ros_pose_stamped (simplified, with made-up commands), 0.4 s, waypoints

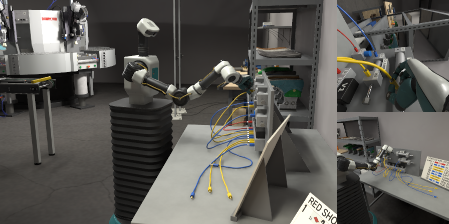R 692 -1 296, 65 31 -69, -20 95 24, 2, tips 19 34 106, 20 57 107, 6 45 63, -10 44 56, -22 42 50. Base. Camera 1059 -2034 651, -39 89 -22, 92 40 -1
pose: {position: {x: 0.6925, y: -0.0007, z: 0.2962}, orientation: {x: -0.050, y: 0.918, z: 0.152, w: 0.364}}
gripper: {position: 0.0020}
thumb: {thumb_x: 0.0191, thumb_y: 0.0341, thumb_z: 0.1058}
index: {index_x: 0.0199, index_y: 0.0571, index_z: 0.1070}
middle: {middle_x: 0.0065, middle_y: 0.0452, middle_z: 0.0627}
ring: {ring_x: -0.0097, ring_y: 0.0438, ring_z: 0.0558}
little: {little_x: -0.0218, little_y: 0.0421, little_z: 0.0503}
base: {forward: 0.0000, left: 0.0000, turn_left: 0.000}

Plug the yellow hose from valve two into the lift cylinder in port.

pose: {position: {x: 0.6957, y: -0.0025, z: 0.3049}, orientation: {x: -0.044, y: 0.904, z: 0.152, w: 0.396}}
gripper: {position: 0.0000}
thumb: {thumb_x: 0.0184, thumb_y: 0.0421, thumb_z: 0.1029}
index: {index_x: 0.0204, index_y: 0.0495, index_z: 0.1013}
middle: {middle_x: 0.0065, middle_y: 0.0452, middle_z: 0.0628}
ring: {ring_x: -0.0103, ring_y: 0.0440, ring_z: 0.0551}
little: {little_x: -0.0210, little_y: 0.0413, little_z: 0.0511}
base: {forward: 0.0001, left: 0.0000, turn_left: 0.000}
